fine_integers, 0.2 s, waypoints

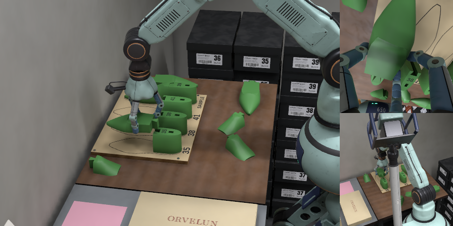R 523 58 905, 1 -4 -100, -15 -99 4, 59, tips 0 -59 147, 22 16 146, -23 14 146. Base. Camera 113 1403 1858, 20 -81 -56, -98 -21 -4
52341,5779,90524,30947,-2380,199,5945,0,-5873,14684,2193,1561,14635,-2347,1437,14630,0,0,0

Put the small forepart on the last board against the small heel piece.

52256,5736,90223,31316,-1869,528,4486,0,-2270,14093,1457,-587,13829,-1463,-722,13805,-14,0,-1
